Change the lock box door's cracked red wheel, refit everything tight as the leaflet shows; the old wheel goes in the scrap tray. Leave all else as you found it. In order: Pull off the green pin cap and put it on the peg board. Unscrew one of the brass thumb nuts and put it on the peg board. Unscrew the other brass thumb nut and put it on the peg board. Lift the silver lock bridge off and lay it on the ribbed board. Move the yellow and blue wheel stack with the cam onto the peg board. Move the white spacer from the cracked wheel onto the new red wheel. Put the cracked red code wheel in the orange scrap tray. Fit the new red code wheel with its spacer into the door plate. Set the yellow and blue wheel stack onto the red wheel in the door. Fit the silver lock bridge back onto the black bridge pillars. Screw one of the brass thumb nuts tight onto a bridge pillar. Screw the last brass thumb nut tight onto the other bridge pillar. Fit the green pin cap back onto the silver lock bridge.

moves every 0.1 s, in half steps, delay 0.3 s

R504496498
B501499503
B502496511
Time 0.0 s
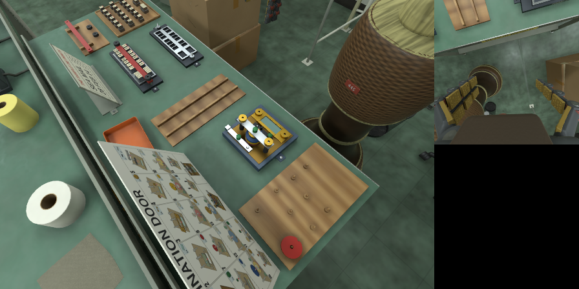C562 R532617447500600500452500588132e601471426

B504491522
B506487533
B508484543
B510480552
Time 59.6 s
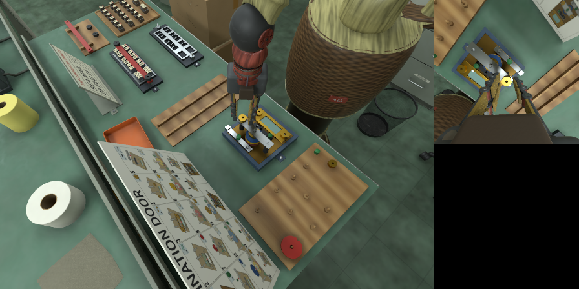C562 R513633346500600500403500525033e562478382

R504496503500604500500
R503496501500602500500
R503498501501602502500
R501498502501602502500
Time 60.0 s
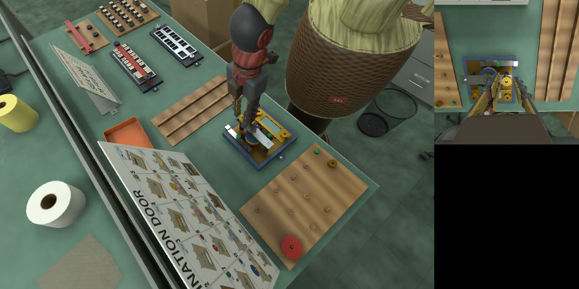C562 R513633346500600500441500581033e563478382

R503496501500602500500
R503496501500604500500
R504496503500604500500
R504496503500602500500
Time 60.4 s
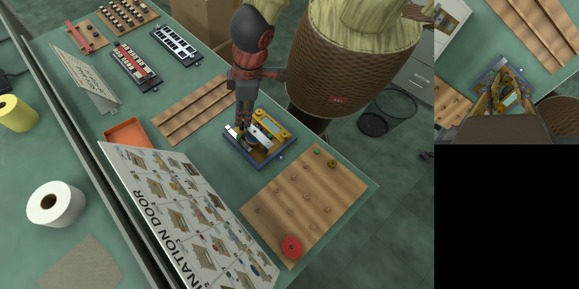C562 R513633346500600501524499597033e563478382

R501496502500602500500
R501498502501604502500
R503498501501604502500
R504496500498602501500
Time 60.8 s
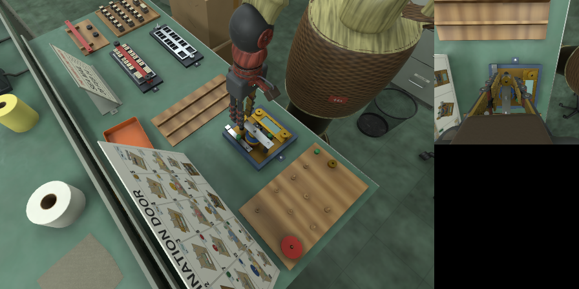C562 R513633346500600501585499552033e562478382

R503496501498602501500
R502496504500600500500
R502496504500592500468
R503496501501560502500
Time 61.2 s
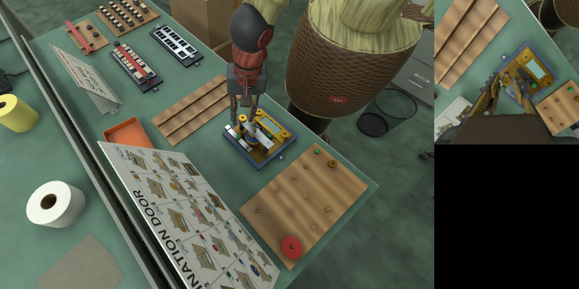C562 R513633346500600500597500477033e563478382

R503498501501524502500
hold
hold
hold
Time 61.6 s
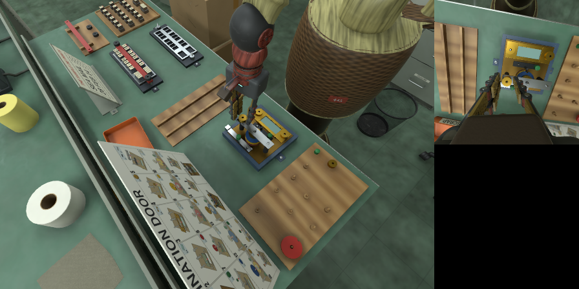C562 R513633346500600501577501436027e563478382

R501496502
hold
hold
R501496502500456500500
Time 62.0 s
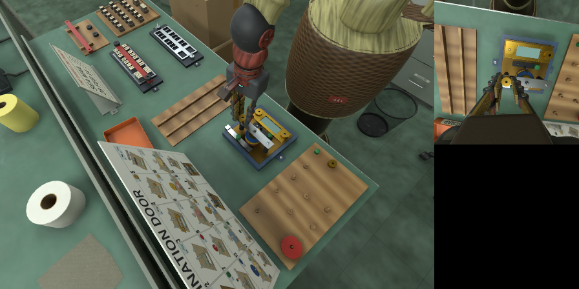C562 R514633346500600500577501436023e563478382

R501496502500414500500
R501496502500398500500
R501496502500396500500
R501496502500396500500
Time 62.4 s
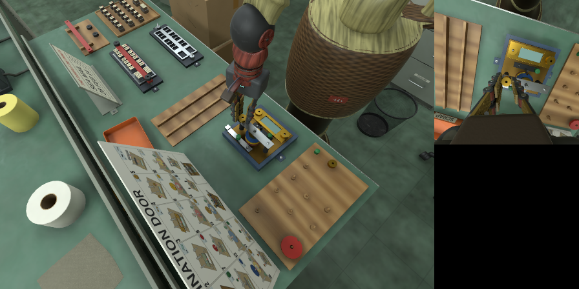C562 R514633346500600500593501462022e563478382

R501496502499396498500
R501496502499396498500
R503496501500396500500
R503496501500396500500
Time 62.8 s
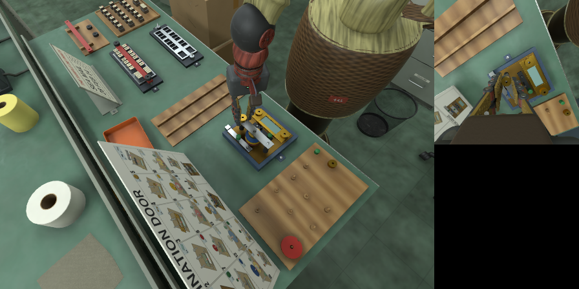C562 R513633346500600500592500538022e563478382

R503496501500396500500
R503496501500396500500
R503496501500398500500
R503496501500398500500
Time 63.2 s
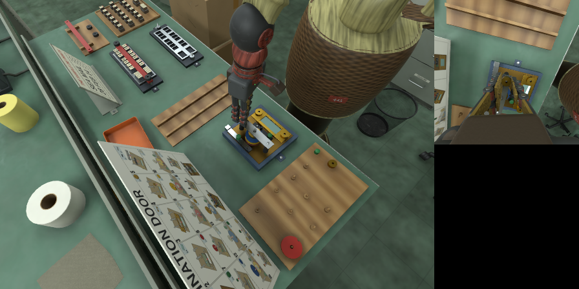C562 R513633346500600500538500592022e563478382

R503496501500396500500
R503496501500396500500
R504496500500398500500
R504496500500398500500
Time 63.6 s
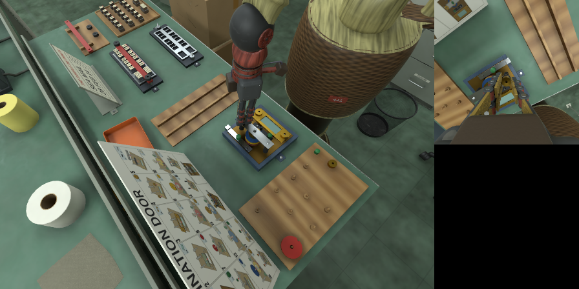C562 R513633346500600500471500596022e563478382

R503496501500398500500
R504496503500396500500
R504496503500396500500
R504496503500398500500
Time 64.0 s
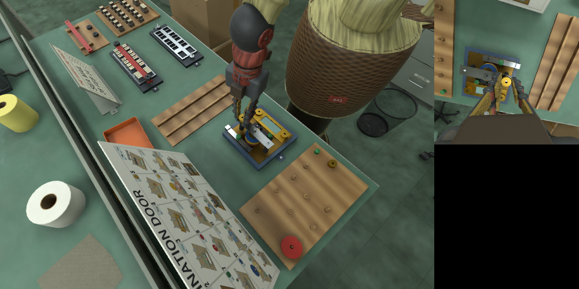C562 R513633346499600500412499548022e563478382

R504496503500398500500
R504496503500396500500
R504496503500396500500
R504496503500398500500
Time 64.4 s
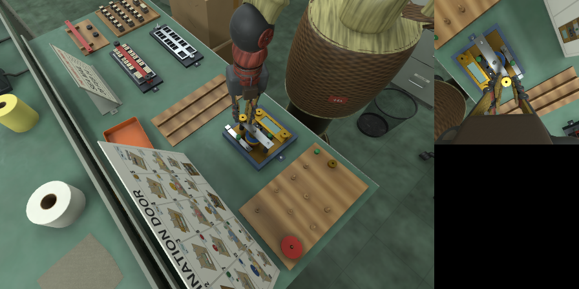C562 R513633346499600500407500464022e563478382

R504496503500398500500
R504496503500396500500
R502496504500396500500
R502496504500398500500
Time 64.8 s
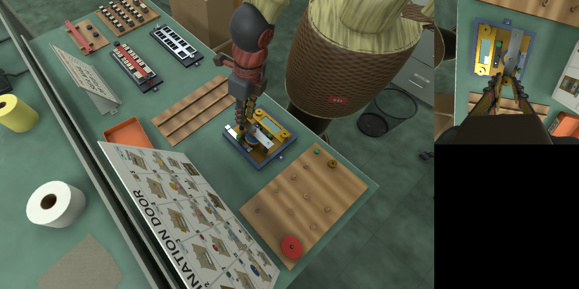C562 R513633346500600500459500409022e563478382

R502496504500404500510
R502496504500440500500
hold
R502496504500498500500
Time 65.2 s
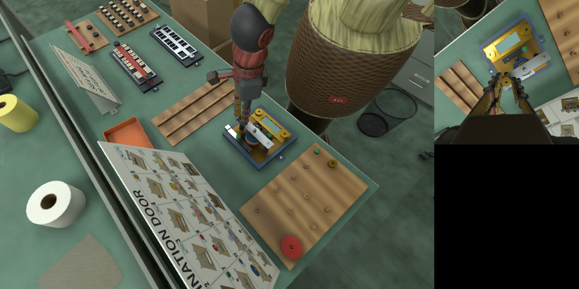C562 R514633346500600500534500406022e563478382

R501496502500500500500
hold
R503496501500508500500
R503496501500544500500
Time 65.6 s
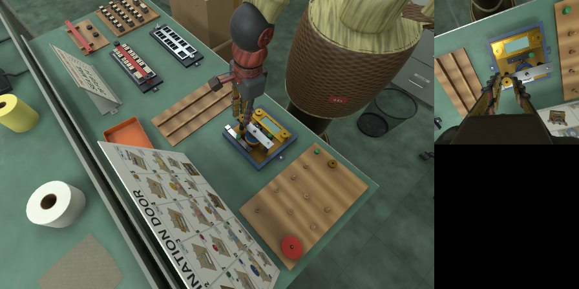C562 R513633346500600500542500409033e563478382

R503496501500582500500
R503498501500600500500
R503498501501602502500
R501496502501602502500
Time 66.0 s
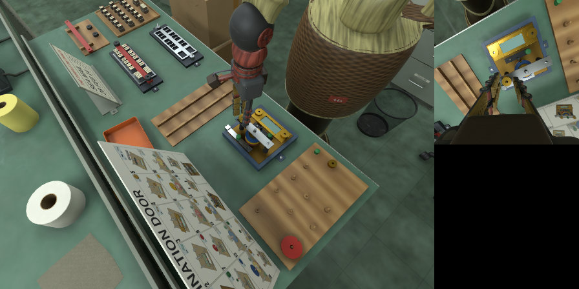C562 R513633346500600500511500401032e563478382

R503496501500604500500
R504496503500604500500
R502496504500602500500
R501496502500602500500
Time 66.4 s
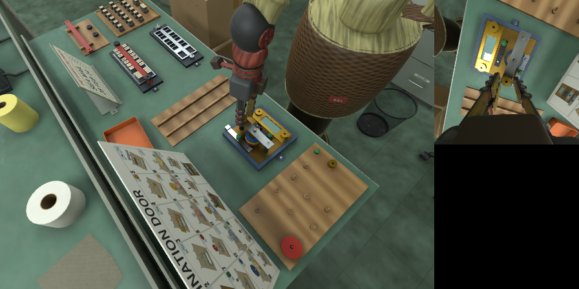C562 R513633346500600500446500416032e563478382

R503498501500604500500
R503498501500604500500
R503496501500602500500
R503496501501602502500
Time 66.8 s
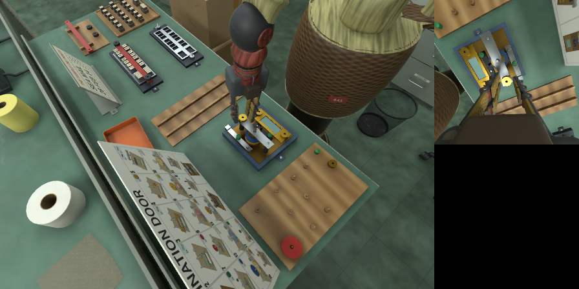C562 R513633346500600500401500488032e563478382

R504496503501602502500
R504496503500602500500
R501496502500604500500
R501498502500604500500
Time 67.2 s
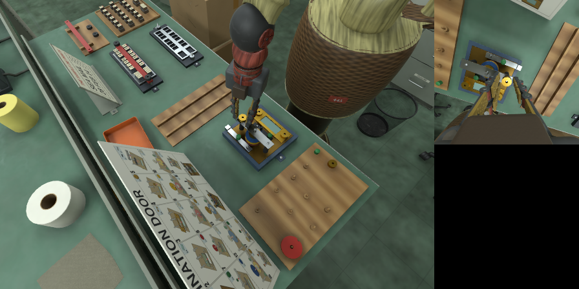C562 R514633346499600501420499561032e563478382

R503498501500602500500
R503496501498602501500
R503496501498602501500
R504496503500604500500
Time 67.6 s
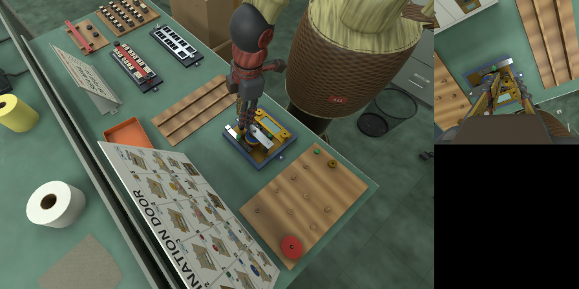C562 R513633346500600501477499597032e563478382

R502496504500604500500
R501496502500602500500
R503496501500602500500
R503496501500602500500
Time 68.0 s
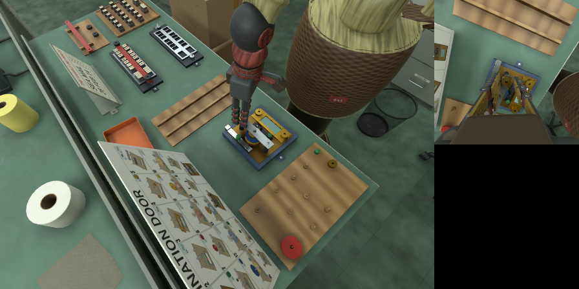C562 R513633346500600500560500580032e563478382

R503496501500602500500
R503498501500604500500
R503498501500604500500
R503496501501600502500
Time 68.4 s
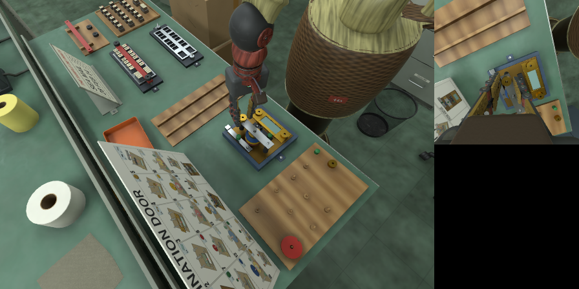C562 R513633346500600500599500515032e563478382

R502496504501592502468
R504496503500560500500
R503498501500524500500
hold
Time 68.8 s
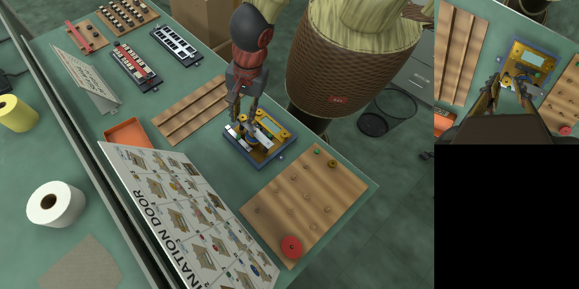C562 R513633346500600500587500451032e563478382

hold
hold
hold
hold
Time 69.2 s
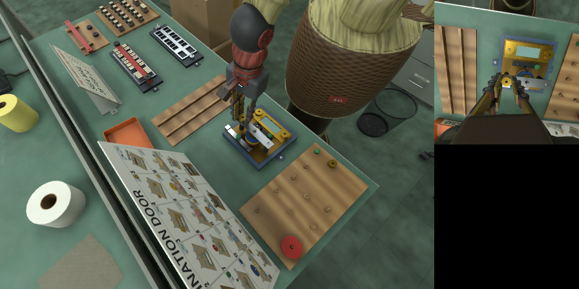C562 R513633346500600500576500435023e563478382

R502496504500456500500
R502496504500414500500
R502496504500398500500
R501496502500396500500
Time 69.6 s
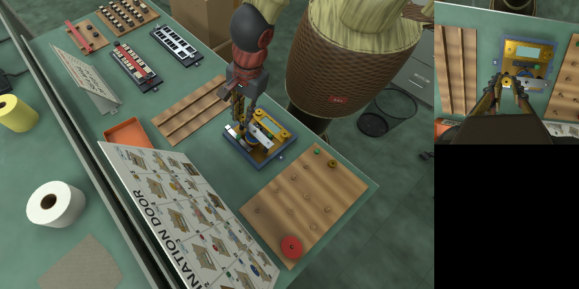C562 R513633346500600500579500439022e563478382

R501496502500396500500
R501496502500398500500
R501496502500398500500
R501496502500396500500
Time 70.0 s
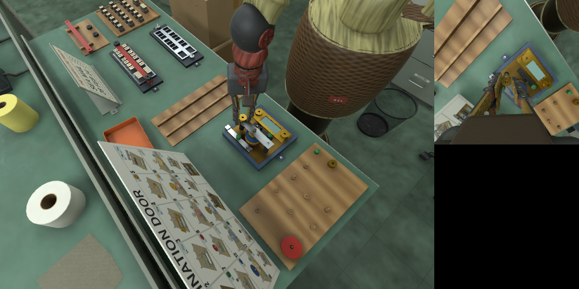C562 R513633346500600500599500510022e563478382

R501496502499396498500
R501496502499398498500
R503496501500398500500
R503496501501396502500
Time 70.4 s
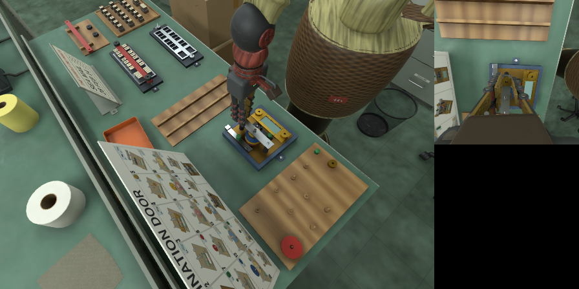C562 R513633346499600500563500577022e563478382

R503496501500396500500
R503496501500396500500
R503496501500398500500
R503496501500398500500
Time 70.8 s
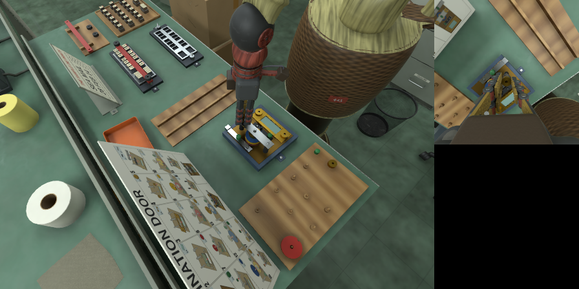C562 R513633346500600500491500600022e563478382

R503496501500396500500
R503496501500396500500
R503496501500398500500
R503496501500398500500
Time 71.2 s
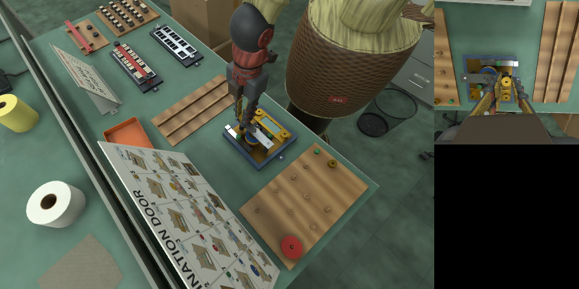C562 R513633346500600500424499564022e563478382

R503496501500396500500
R503496501500396500500
R503496501500398500500
R504496503500398500500
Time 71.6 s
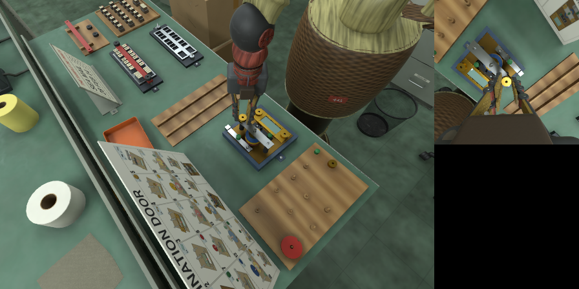C562 R513633346499600500400499492022e563478382

R504496503500398500500
R504496503500396500500
R504496503500396500500
R504496503500398500500
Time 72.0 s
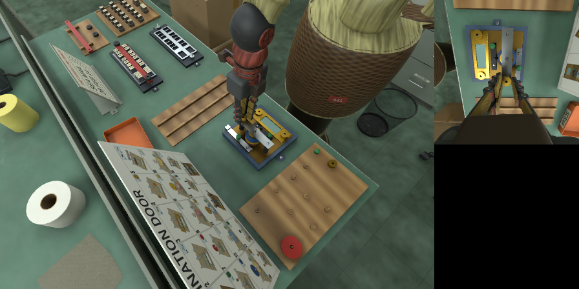C562 R513633346499600500442500419022e563478382

R504496503502398499500
R504496503502404499510
R504496503500440500500
R504496503500478500500
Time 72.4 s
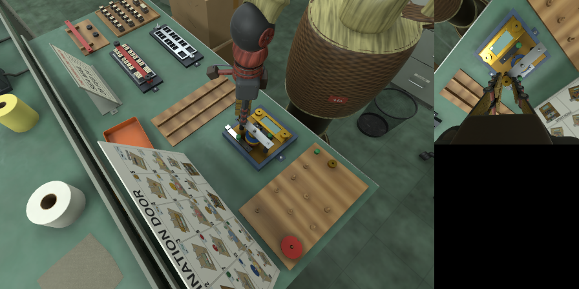C562 R513633346499600500506500400022e563478382

hold
hold
hold
R500496500500508500500
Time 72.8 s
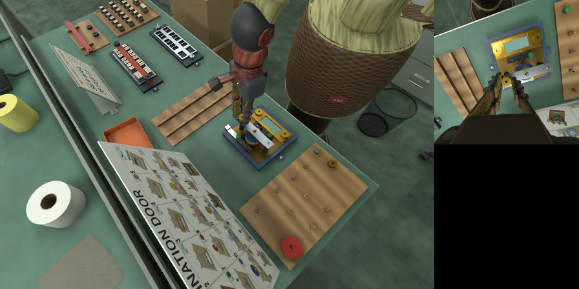C562 R514633346500600500542500409026e563478382

R500496500500544500500
R501496502500582500500
R504496503500600500500
R503496501500602500500
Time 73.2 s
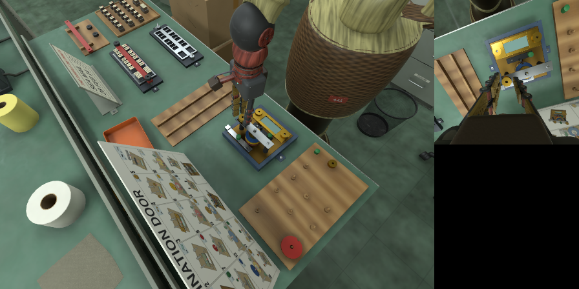C562 R513632346500600500536500407032e563478382

R503498501500602500500
R503498501501604502500
R503496501501604502500
R503496501500602500500
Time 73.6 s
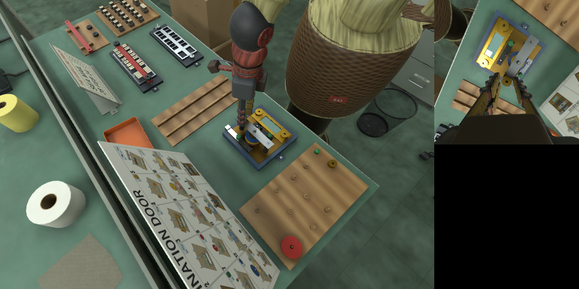C562 R513632346500600500464500407032e563478382

R502496504500602500500
R502496504500604500500
R503496501500604500500
R503498501500602500500
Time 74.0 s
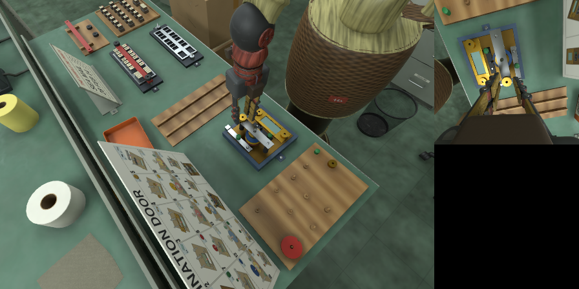C562 R513632346500600500409500459032e563478382

R503498501500602500500
R501496502500602500500
R501496502501602502500
R504496503501604502500
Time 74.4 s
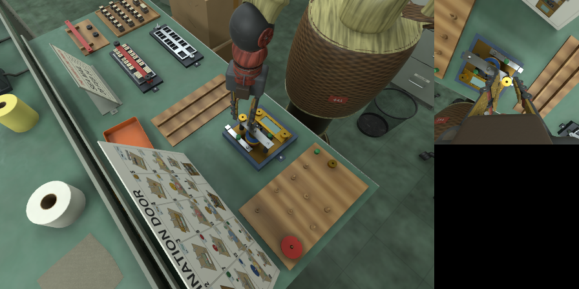C562 R513633346500600500410500544032e563478382

R504496503500604500500
R503496501500602500500
R503496501500602500500
R503498501498602501500
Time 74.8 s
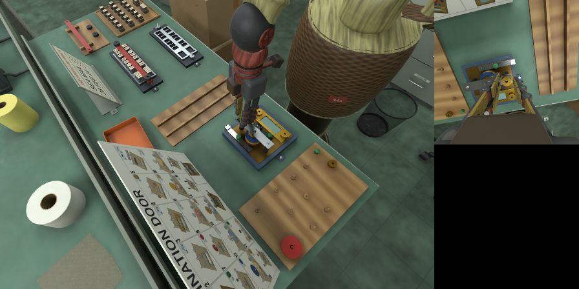C562 R513632346500600501468499595032e563478382

R501496502498604501500
R504496503500604500500
R503496501500602500500
R503498501500602500500
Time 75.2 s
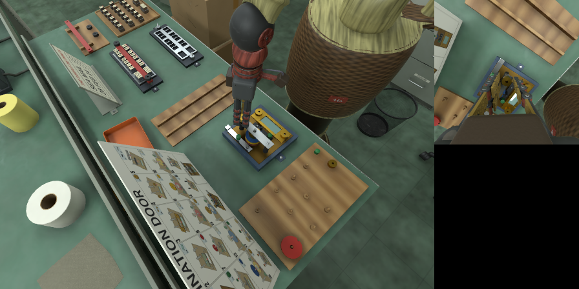C562 R513633346500600500534500594032e563478382

R501496502500602500500
R501496502500602500500
R503496501500604500500
R504498503500604500500
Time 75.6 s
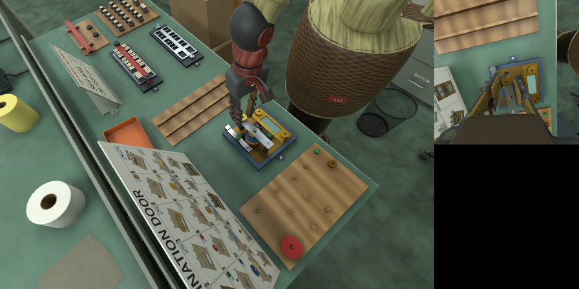C562 R513632346500600500594500534032e563478382

R504496503501600502500
R503496501501592502468
R503496501500560500500
R503498501500524500500
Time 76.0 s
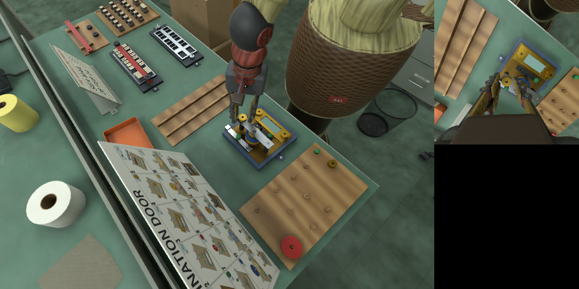C562 R513632346500600500591500458032e563478383

hold
hold
hold
hold
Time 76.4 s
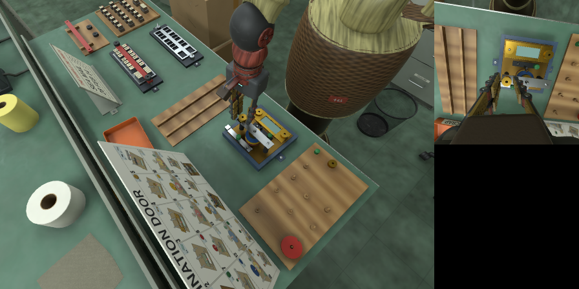C562 R513632346500600500576500435032e563478382

hold
hold
hold
hold
R501496502500458500500
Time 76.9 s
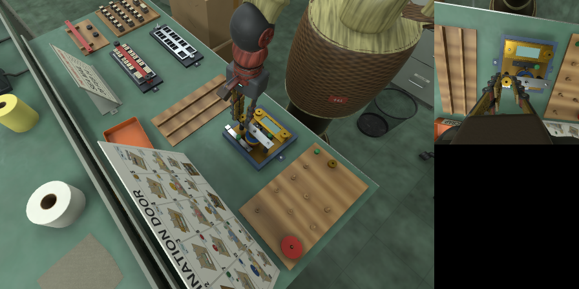C562 R513632346500600500576500435023e563478382

R501496502500414500500
R501496502500398500500
R501496502500396500500
R501496502500396500500
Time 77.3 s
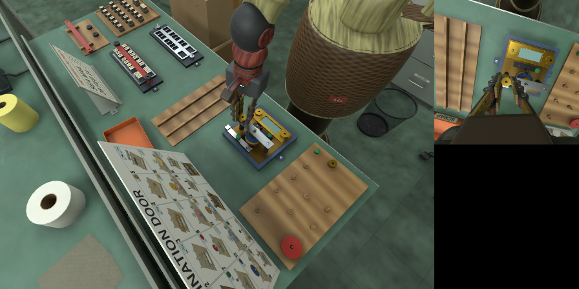C562 R513632346500600500588500453022e563478382

R501496502500398500500
R501496502499398498500
R503496501499396498500
R503496501500396500500
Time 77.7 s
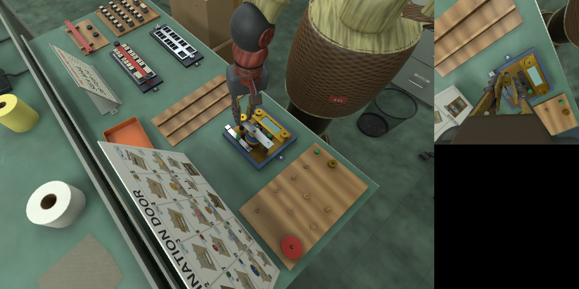C562 R513632346500600501592500538022e563478382

R503496501500396500500
R503496501500398500500
R503496501500398500500
R503496501500398500500
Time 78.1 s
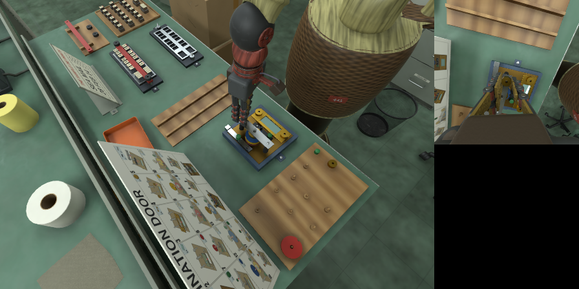C562 R513632346500600500538500592022e563478382

R503496501500396500500
R503496501500396500500
R503496501500398500500
R503496501500398500500
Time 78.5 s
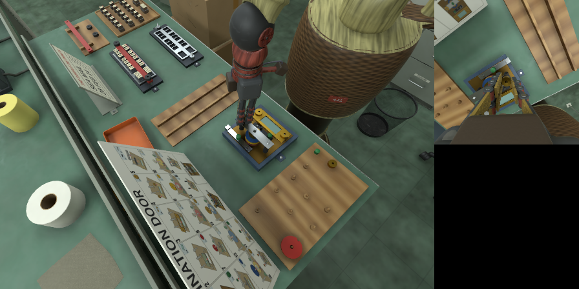C562 R513632346500600500463499593022e563478382

R503496501500396500500
R503496501500396500500
R504496503500398500500
R504496503500398500500
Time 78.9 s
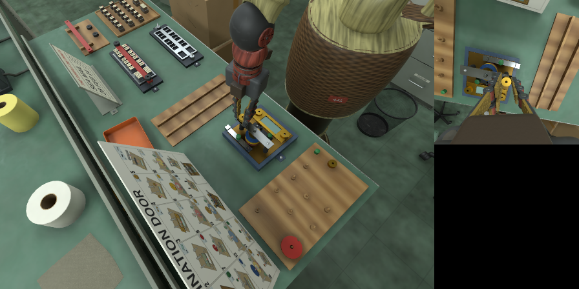C562 R513632346499600500408499540022e563478382

R504496503500396500500
R504496503500396500500
R504496503500398500500
R504496503500398500500
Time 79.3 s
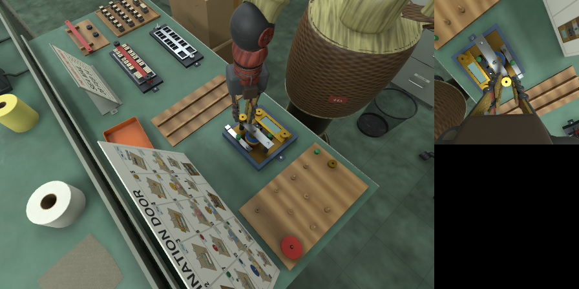C562 R513632346499600500404499473022e563478382

R504496503500396500500
R504496503500396500500
R504496503500396500500
R504496503500398500500
